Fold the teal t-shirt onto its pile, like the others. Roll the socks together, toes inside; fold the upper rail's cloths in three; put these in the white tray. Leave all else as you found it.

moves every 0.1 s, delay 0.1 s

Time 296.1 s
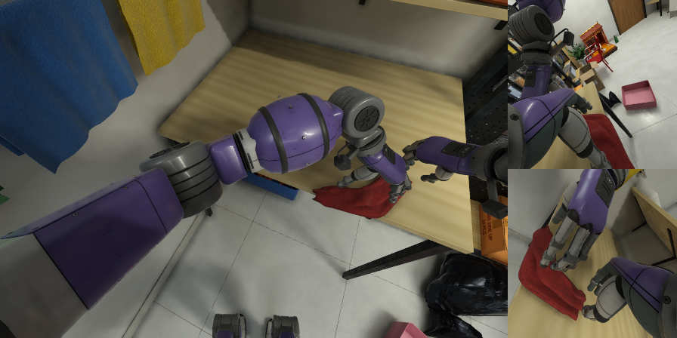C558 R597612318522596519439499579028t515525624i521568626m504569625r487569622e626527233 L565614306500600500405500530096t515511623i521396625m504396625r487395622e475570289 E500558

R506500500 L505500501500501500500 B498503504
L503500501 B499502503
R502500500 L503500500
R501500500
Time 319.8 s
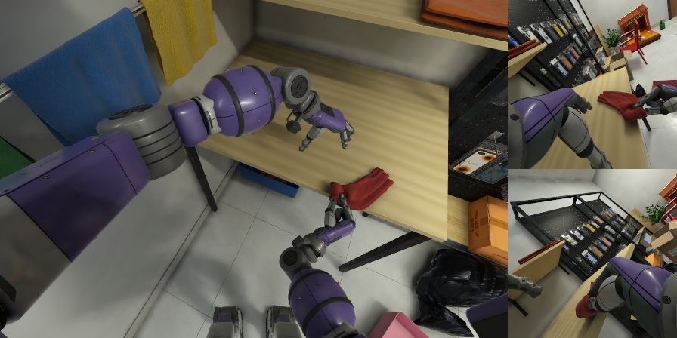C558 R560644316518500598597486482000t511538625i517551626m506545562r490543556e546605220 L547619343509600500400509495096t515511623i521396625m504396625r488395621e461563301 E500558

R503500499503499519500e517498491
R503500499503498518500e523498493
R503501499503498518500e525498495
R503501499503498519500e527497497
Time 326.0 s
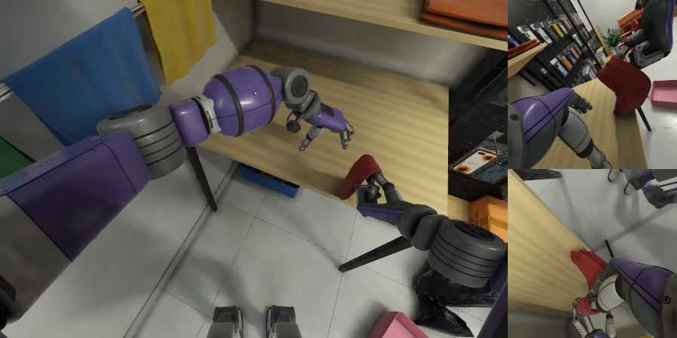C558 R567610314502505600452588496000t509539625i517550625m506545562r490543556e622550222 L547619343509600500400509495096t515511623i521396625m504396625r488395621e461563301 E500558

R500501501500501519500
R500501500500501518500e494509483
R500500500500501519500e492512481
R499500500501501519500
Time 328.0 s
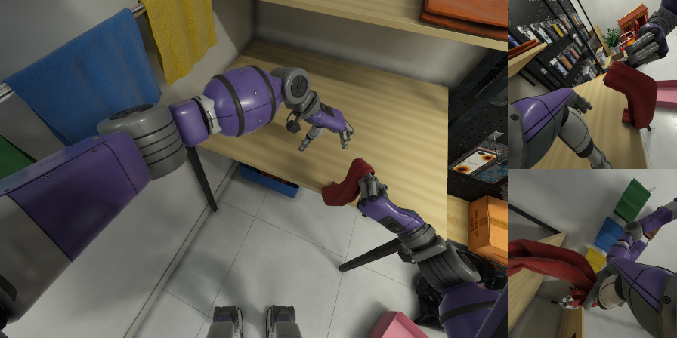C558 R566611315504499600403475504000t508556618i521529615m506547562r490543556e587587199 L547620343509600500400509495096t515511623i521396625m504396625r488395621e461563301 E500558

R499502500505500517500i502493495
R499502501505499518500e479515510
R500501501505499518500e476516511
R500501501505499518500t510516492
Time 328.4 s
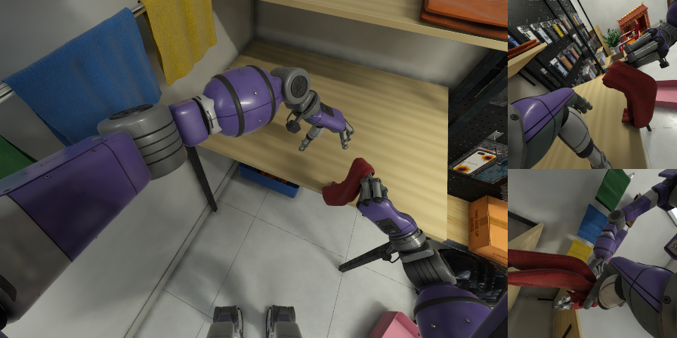C558 R565612315504493600413451500000t508556618i521529615m506547562r490543556e577594202 L547619343509600500400509495096t515511623i521396625m504396625r488395621e461563301 E500558

R499501500506499518500
R499501500506498517500e482510513
R499502501505498518500e478511514
R499501501505498517500
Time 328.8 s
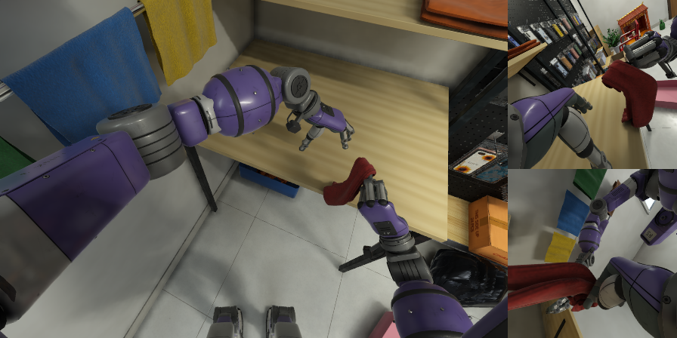C558 R565611315505486599429430494000t508556618i521529615m506547562r490543556e569599206 L547619343509600500400509495096t515511623i521396625m504396625r488395621e461563301 E500558

R499501501504498514500
R500500500503498510500
R500500500
R500501500500500502500
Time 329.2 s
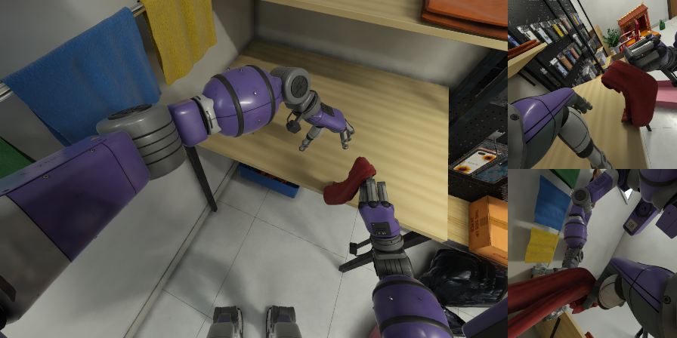C558 R565612315505481598445418487000t508556618i521529615m506547562r490543556e562602211 L547619343509600500400509495096t515511623i521396625m504396625r488395621e461563301 E500558

hold
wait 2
Rt510516492
L500499499t500494501i500502500m500504500r500503500
L501494496499501500500t500488501i500508500m500509500r500509500
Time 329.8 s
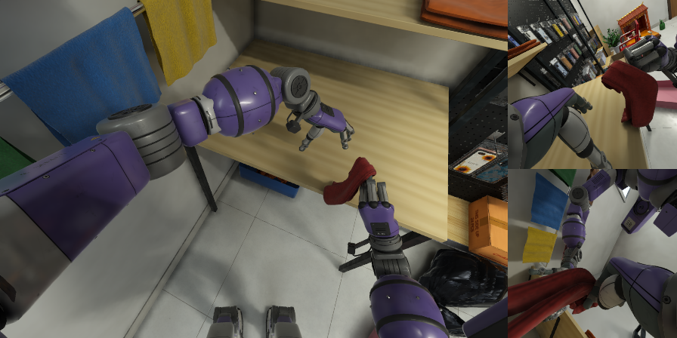C558 R565612315505481598446417487000t508556618i521529615m506547562r490543556e561602212 L547619343509600500400509495096t515511623i521397625m504396625r488395621e461563301 E500558

L502487493497502500500t500486500i500512500m500513500r500512500
L504479488495503500500t499488500i500512500m500513500r500512500
L505474484494504500500t499489500i500512500m500513500r500512500
L505470482494505500500t500493500i500511500m500511500r500512500
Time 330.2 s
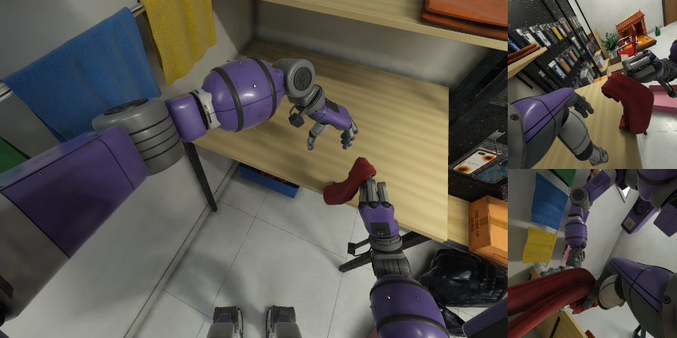C558 R565612315505481598446417487000t508556618i521529615m506547562r490543556e561602212 L548613339509600495400508498069t515495624i521411625m504411625r488409621e460562302 E500558

L506470482494505500500t500494500i500505500m500505500r500505500
L510476483493504500500t500498500m501500500r500504500e507486504
L516480484492503500500t501488499i500506500m500502500e513481505
L521488486492502501500t500501500i500501500m500500501e520481504
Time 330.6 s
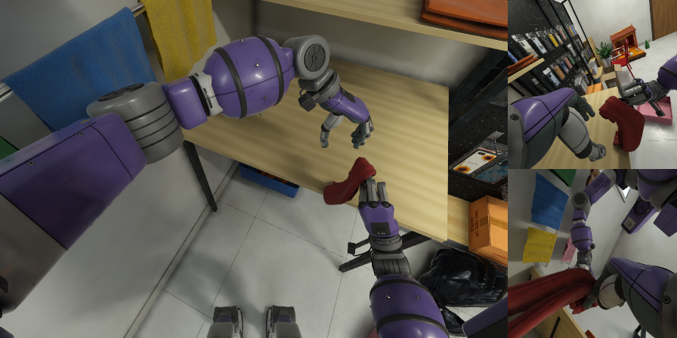C558 R565612315505481598446417487000t508556618i521529615m506547562r490543556e561602212 L552602331508599486400509504055t515488624i521418625m504417625r488418621e461557304 E500558

R500500500 L524495488493501501500t500491499i500506499m500504500e526485501
L524500490494500501500t499504500i500498500m500501500e528489497
Re496501501 L522503491494500501500e527492495
L515509492
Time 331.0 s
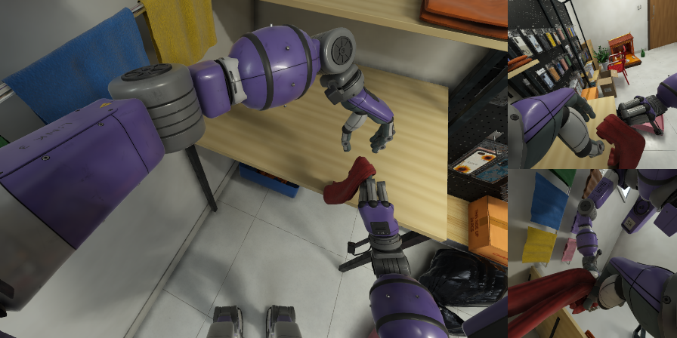C558 R565612316505481598446417487000t508556618i521529615m506547562r490543556e561602212 L561600326506597476400507504047t515483624i521421625m504420625r488419621e470551304 E500558

L508512494
L503514496
L501515496
L501516496
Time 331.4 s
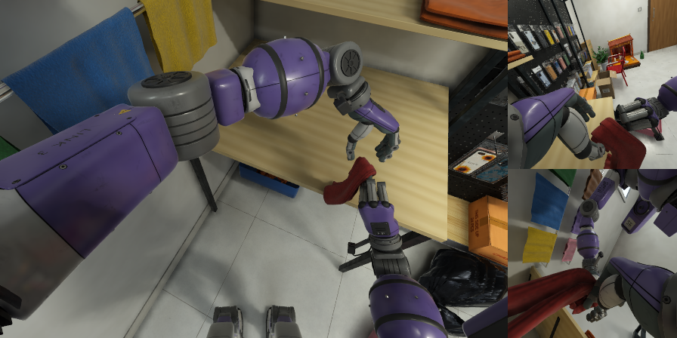C558 R565612315505481598446417487000t508556618i521529615m506547562r490543556e560603212 L565605324506596474400507504052t514487624i521420625m504420625r488419621e476552302 E500558

L501515496
L501512496
L500508498
L500505499
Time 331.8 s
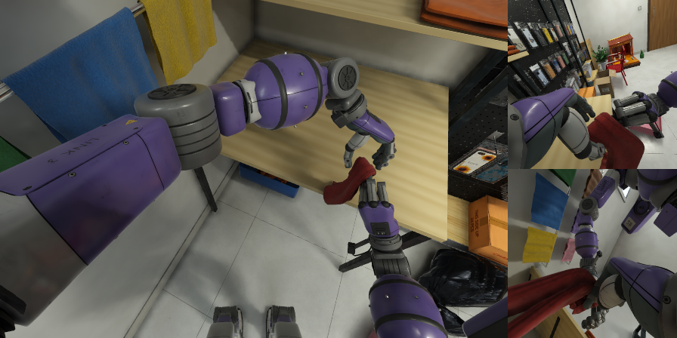C558 R565612315505481598446417487000t508556618i521529615m506547562r490543556e560603212 L565610322506596474400507504052t514487624i521420625m504420625r488419621e476555301 E500558

hold
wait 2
L500501500t501495500i500505500m500505500r500505500
L501501499
L501502499t500495500i500505500m500505500r500505500
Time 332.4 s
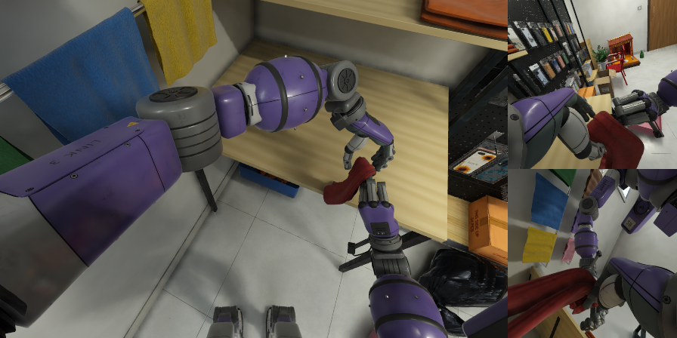C558 R565612315505481598446417487000t508556618i521529615m506547562r490543556e560603212 L565611322506596474400507504047t515484624i521422625m504422625r488421621e477556300 E500558

Lt500496500i500505500m500505500r500505500
L501501500t500497500i500505500m500505500r499505500
Lt500497500i500505500m500505500r499505500
Lt500497500i500505500m500505500r500505500
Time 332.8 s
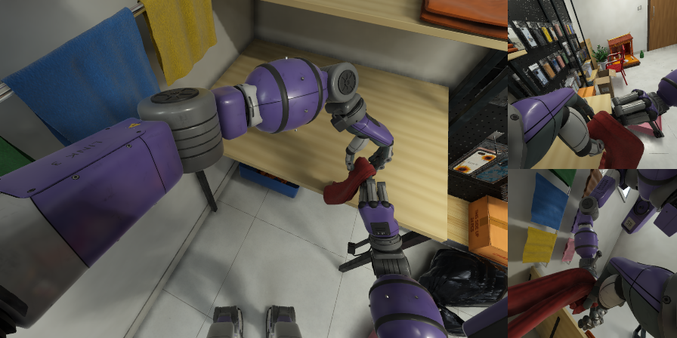C558 R565612315505481598446417487000t508556618i521529615m506547562r490543556e560603212 L565612322506596474400507504037t515480624i521428625m504428625r488427622e477556300 E500558

Lt500496500i500505500m500505500r500505500
Li500505500m500505500r500505500
Lt500496500i500505500m500505500r500505500
Lt500496500i500505500m500505500r500505500
